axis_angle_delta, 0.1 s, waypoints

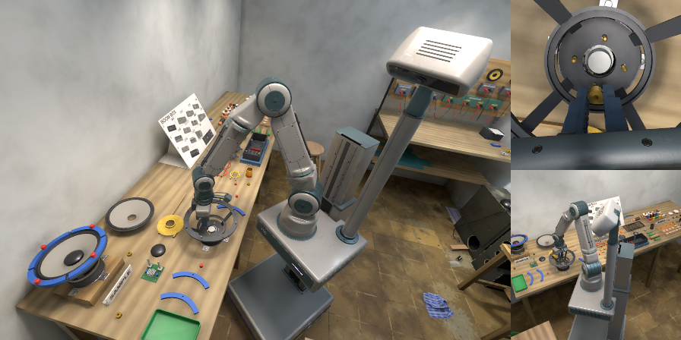R 363 -210 86, 0 0 -100, 56 83 0, 14. Base. Camera 630 359 848, -52 -60 -62, -80 59 10

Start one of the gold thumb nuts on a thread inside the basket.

position: 0.0 -0.3 -0.4; rotation: -0.22 -0.20 -0.96 0.3; gripper: 0.0
base: 0.0 0.0 0.0
